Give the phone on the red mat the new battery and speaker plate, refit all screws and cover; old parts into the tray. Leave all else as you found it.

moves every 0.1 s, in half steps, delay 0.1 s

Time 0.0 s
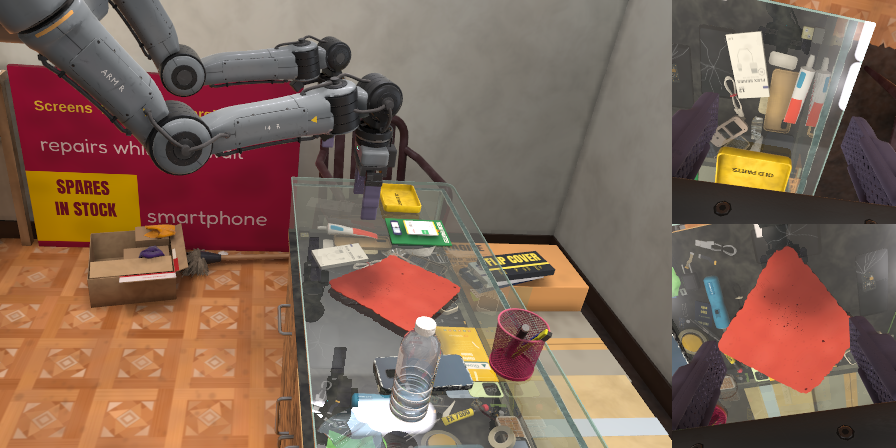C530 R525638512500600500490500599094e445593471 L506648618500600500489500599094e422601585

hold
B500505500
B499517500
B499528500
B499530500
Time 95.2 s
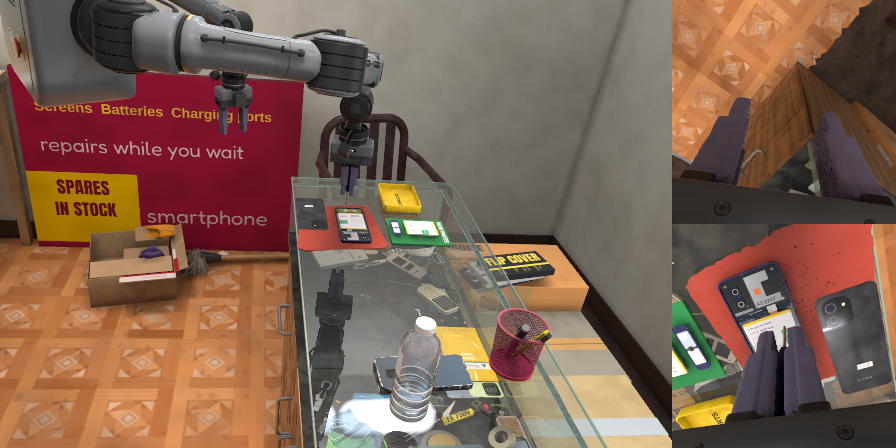C530 R520661570500600500400500506009e505569502 L439667663500600500582500557051e376568683

Re501520497 Le492518502
Re501518497 Le495518503
Re501520497 Le494520501
Re501522497 Le494522501
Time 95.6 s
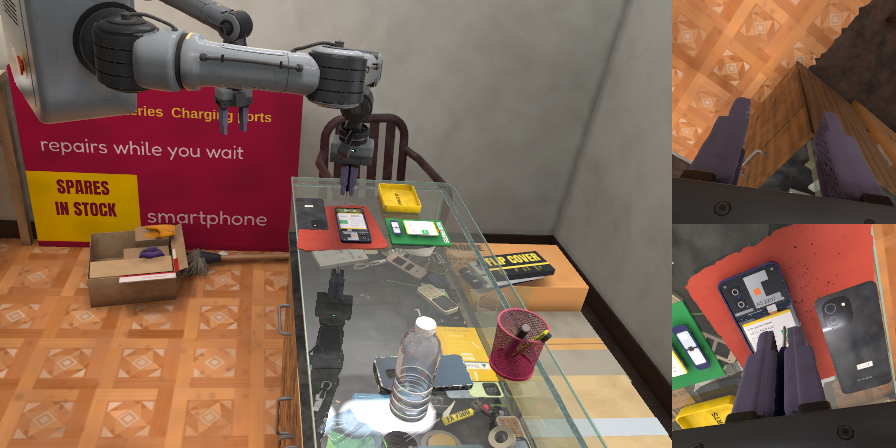C530 R520661570500600500400500506009e506573501 L439667663500600500582500557051e374572683

Re499520498 Le496520500
Re499518498 Le496520500
Re500516500 Le495522498
Re498510501 Le495522498
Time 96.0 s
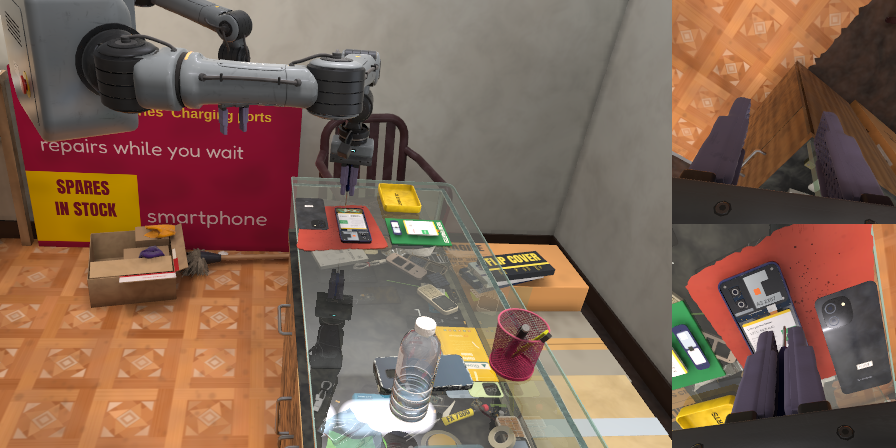C530 R520661570500600500400500506009e505578500 L440667663500600500582500557051e373577683

Re498506501 Le496524498
Re497506502 Le496524500
Re496504500 Le497520499
Re496506500 Le497520499
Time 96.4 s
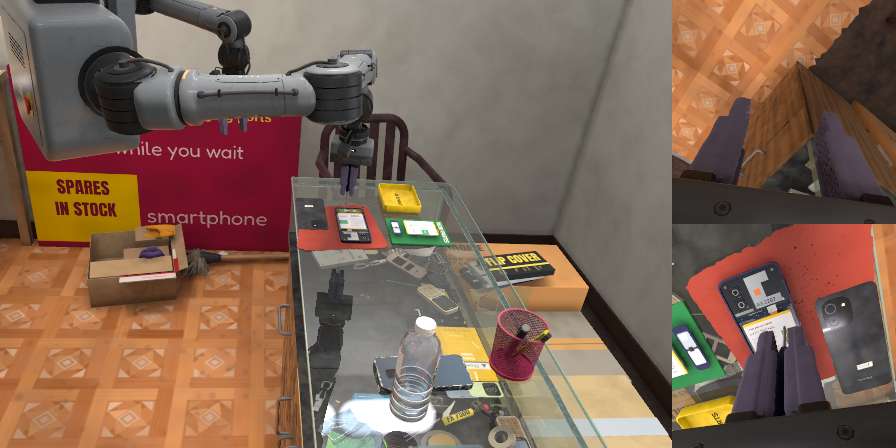C530 R520661570500600500400500506009e505579500 L440667663500600500582500557051e372582683

Re494506501 Le497518499
Re494508501 Le498512497
Re494506501 L500502500e498506497
R500500500e497504502 Le498504497
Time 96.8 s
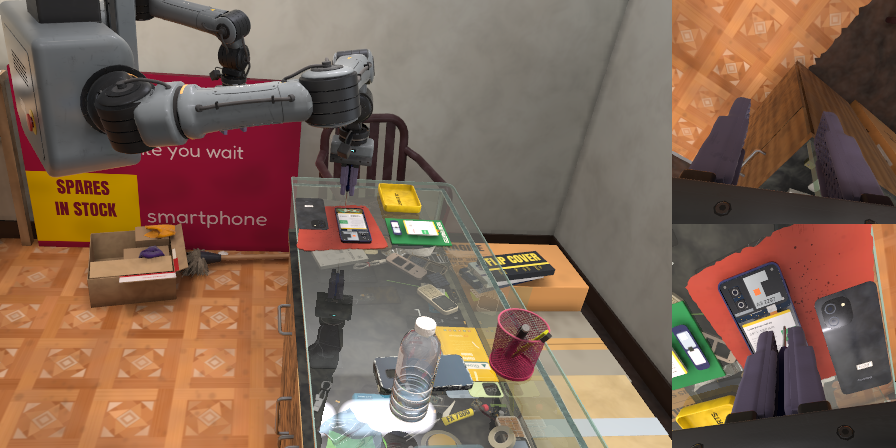C530 R520661570500600500400500506009e504581500 L440667663500600500582500557051e371586683

Re497504502 Le499502498
hold
R500502500e498502501 L500502500e499502498
hold
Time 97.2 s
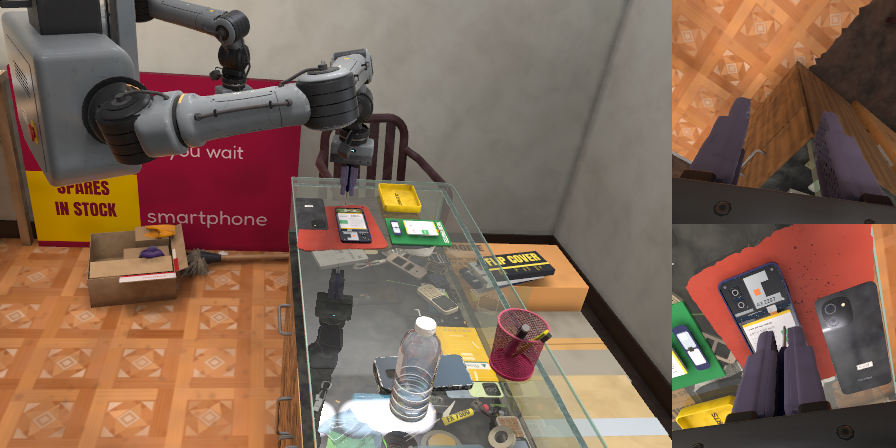C530 R520661570500600500400500506009e503582500 L440667663500600500582500557051e371586682

hold
hold
hold
hold
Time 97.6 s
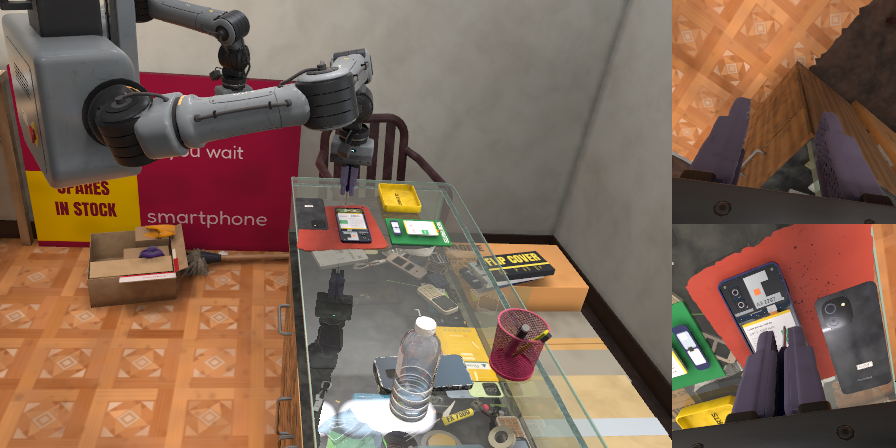C530 R520661570500600500400500506009e503582500 L440667663500600500582500557051e371586682

R499514498500534500500e496486505
R499530498500568500500e491472505
R499538498500588500500e492474509
R501542497500602500500e500500504
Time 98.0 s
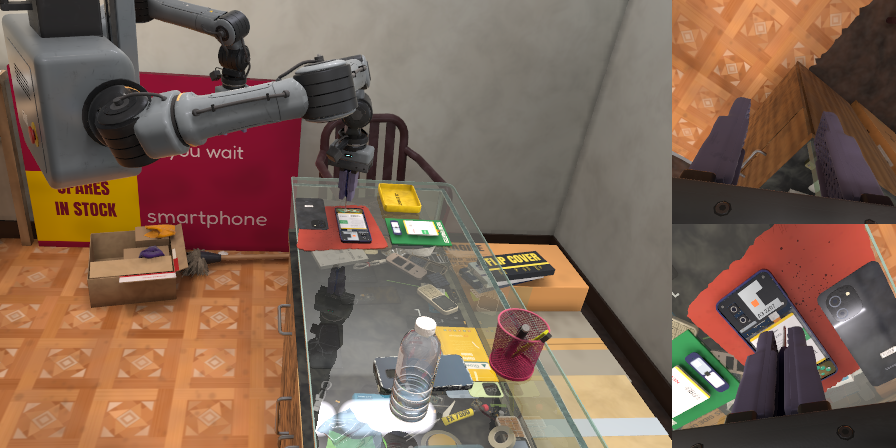C530 R520664570500600500405500531009e502579501 L440667663500600500582500557051e371587682

R501544497500604500500e508526498
R501542497502598499500e510534497
R499534498502570499500
R499524498500540500500
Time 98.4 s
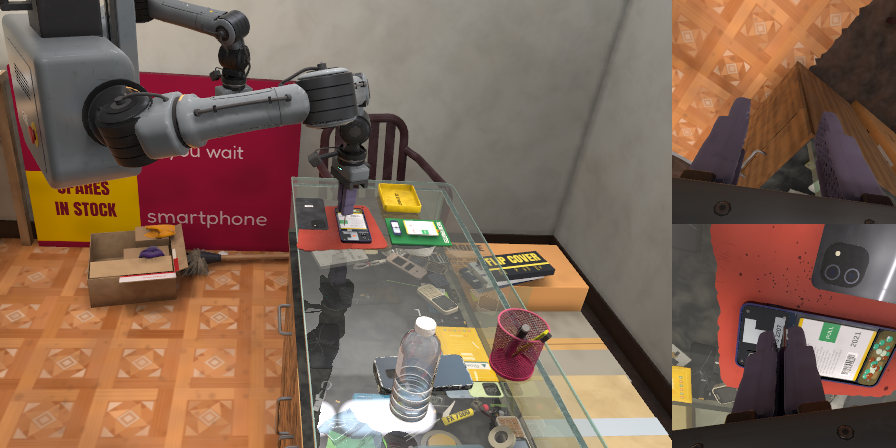C530 R520675569500600500459500591009e503582502 L440667663500600500582500557051e371587682

R500514500
R500508500500504500500
R500506500
R500506500
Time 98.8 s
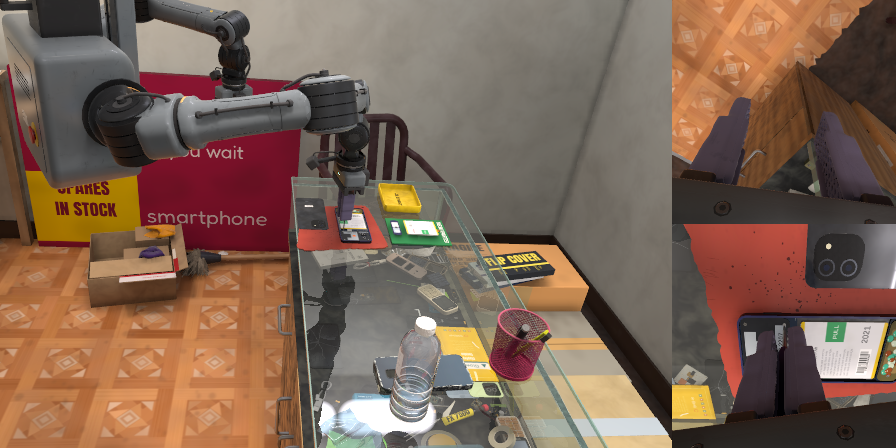C530 R520678569500600500470500596009e503585502 L440667663500600500582500557051e371587682

R500506500
hold
hold
hold
hold
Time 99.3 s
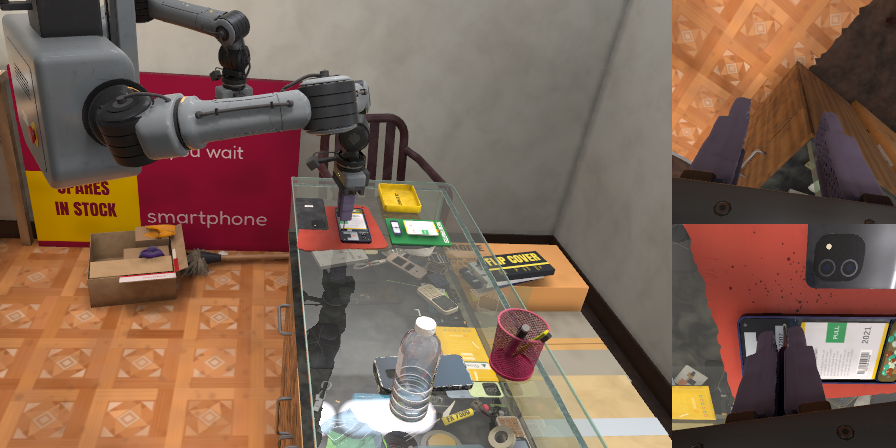C530 R520678569500600500470500596009e503585502 L440667663500600500582500557051e371587682

hold
hold
R500506500500478500500
R500504500500452500500
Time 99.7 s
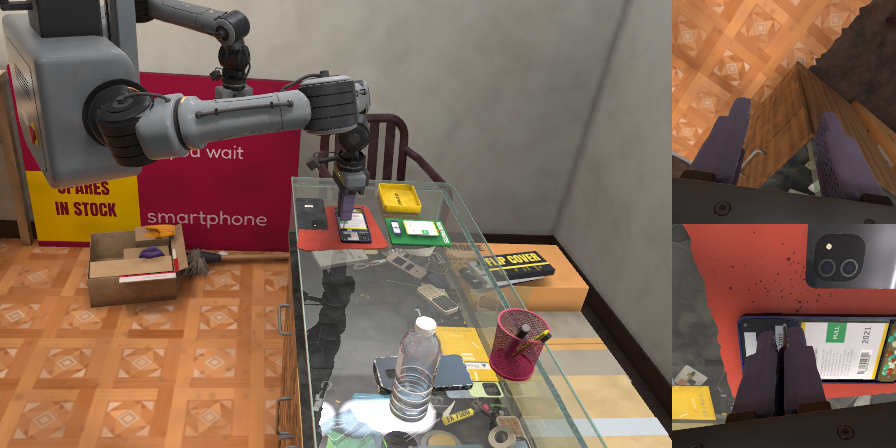C530 R520678569500600500468500595009e503585502 L440667663500600500582500557051e371587682

R500504500500430500500
R499506498500414500500e496482505
R500504500500398500500
R500504500500386500500
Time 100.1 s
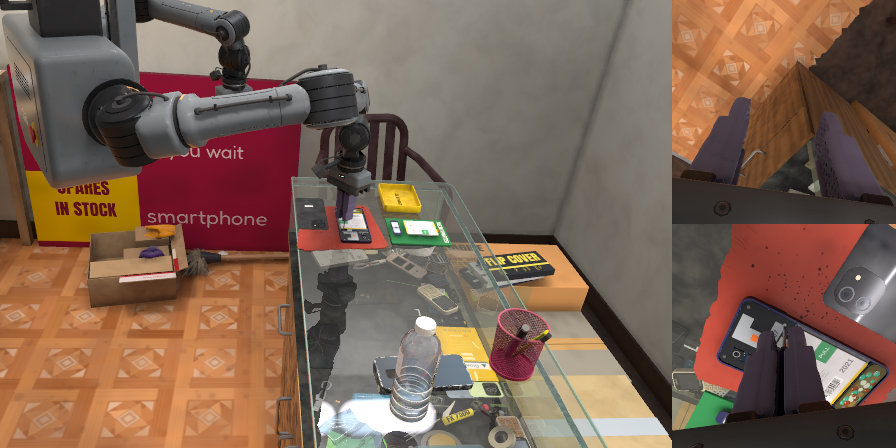C530 R520678569500600500422500563009e503583502 L440667663500600500582500557051e371587682

R500504500500382500500e493478508
R500506500500382500500e496486505
R500506500500382500500
R500504500500380500500e500502500
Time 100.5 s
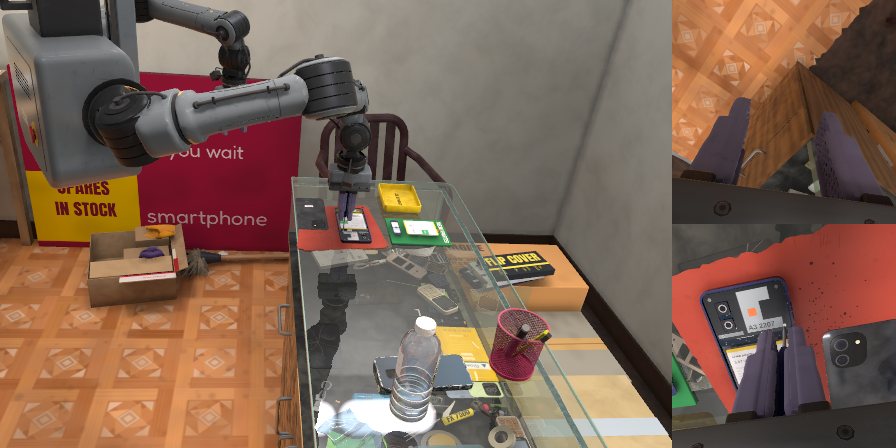C530 R520678569500600500402500479009e502579504 L440667663500600500582500557051e371586682

R500506500500380500500
R500506500500380500500e502504499
R499506498500382500500
R499506498500382500500e502506499
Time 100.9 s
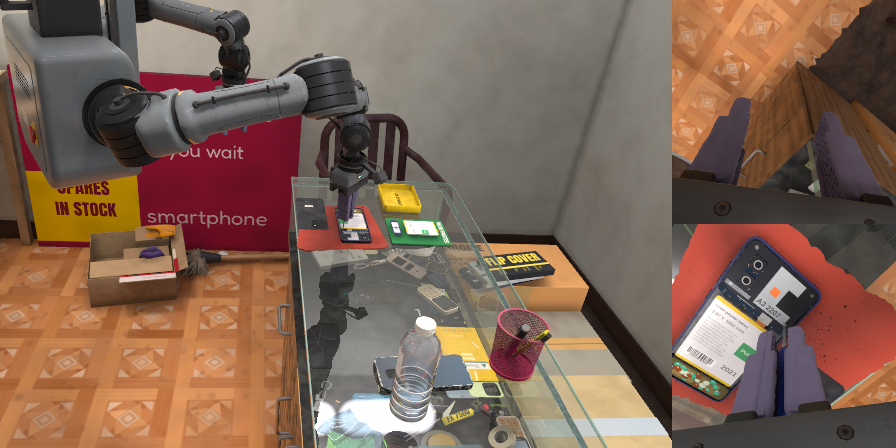C530 R521678569500600500456500410009e502578504 L440667663500600500582500557051e371586682

R497506499499382498500
R497506499500382500500e501506502
R497506499498380501500
R499506498498380501500e503508501
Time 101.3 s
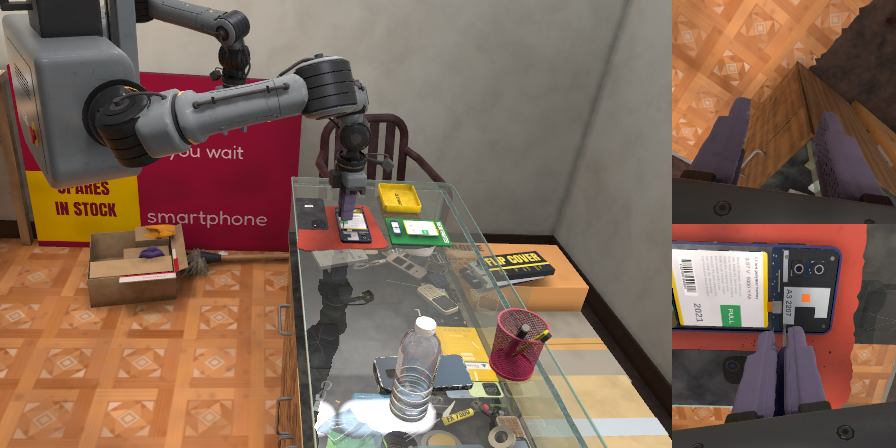C530 R521678569500600500542500409009e502579504 L440667663500600500582500557051e371587682

R499506498500382500500
R499506498500382500500e500498500
R499506498500382500500e501504502
R499506498498382501500
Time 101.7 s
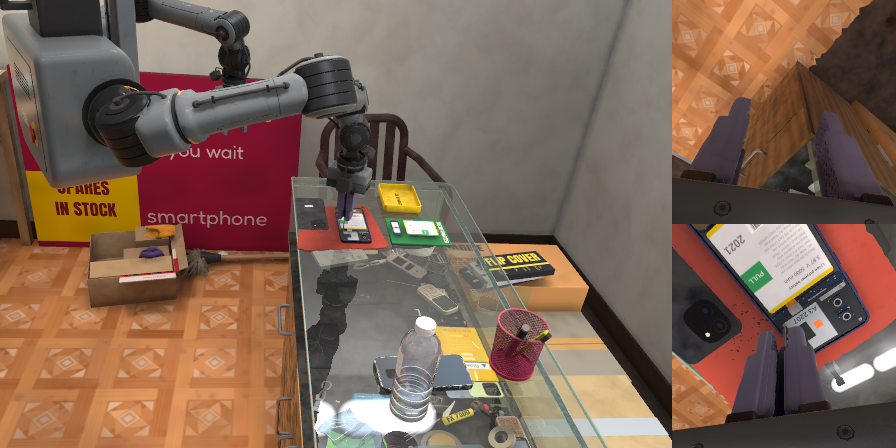C530 R520678569500600500597500477009e502578504 L440667663500600500582500557051e371586682

R499506498500392500500e502506499
R499506498499408498500
R499506498500446500500 L500500500
R499506498500480500500
